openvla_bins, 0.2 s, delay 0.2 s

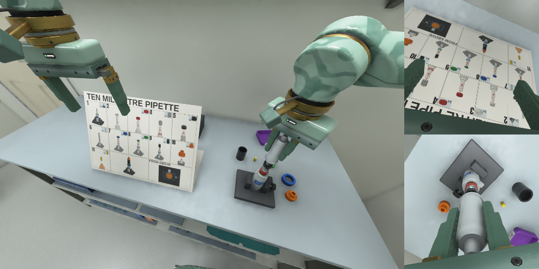R 186 41 338, 0 71 71, -63 -55 55, 27. L -228 -60 296, 0 71 70, -99 -8 8, 110. Base. Camera 485, 0 -71 -70

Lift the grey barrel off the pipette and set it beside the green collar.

134 122 127 128 128 128 0 128 128 128 128 128 128 255 128 128 128
